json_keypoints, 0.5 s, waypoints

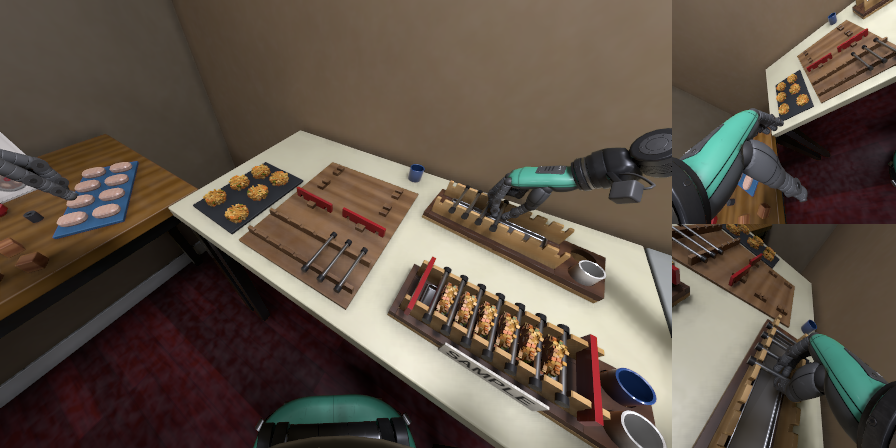R 493 -391 65, 3 7 -100, 70 71 7, 5, tips 15 36 124, 25 55 126, 7 56 125, -10 42 59, -21 40 53. L 346 394 220, 0 -1 -100, -90 43 0, 96, tips 15 12 123, 21 -106 124, 4 -106 125, -13 -107 122, -28 -104 102. Base. Camera 143 -3 424, 67 -2 -74, -3 -100 0
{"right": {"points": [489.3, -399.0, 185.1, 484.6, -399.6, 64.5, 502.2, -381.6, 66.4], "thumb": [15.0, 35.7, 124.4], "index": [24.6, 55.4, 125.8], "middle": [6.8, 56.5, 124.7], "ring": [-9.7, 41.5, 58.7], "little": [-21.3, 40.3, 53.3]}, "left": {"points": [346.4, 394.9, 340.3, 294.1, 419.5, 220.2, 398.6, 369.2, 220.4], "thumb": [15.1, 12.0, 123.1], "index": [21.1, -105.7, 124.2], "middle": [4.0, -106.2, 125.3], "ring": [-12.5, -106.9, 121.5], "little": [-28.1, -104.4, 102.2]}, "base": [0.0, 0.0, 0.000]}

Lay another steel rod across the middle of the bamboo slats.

{"right": {"points": [489.3, -399.0, 186.7, 481.3, -403.1, 65.7, 505.7, -378.2, 68.3], "thumb": [14.8, 31.8, 124.5], "index": [23.5, 63.1, 125.8], "middle": [6.8, 62.2, 124.7], "ring": [-9.7, 40.5, 61.7], "little": [-21.3, 40.2, 55.3]}, "left": {"points": [345.9, 394.5, 340.3, 293.8, 419.1, 220.1, 398.7, 369.7, 220.5]}, "base": [-0.1, -0.5, 0.001]}
